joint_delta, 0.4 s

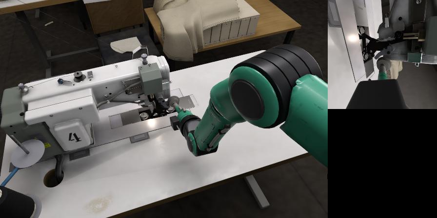R joints 77 51 30 85 16 -51 -94, 151 -636 102, 0 -91 -41, 0 -41 91, 40. Torso joints 738. Camera 319 -98 744, -15 -62 -77, -96 29 -5

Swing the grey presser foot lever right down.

R492510500492509499497500
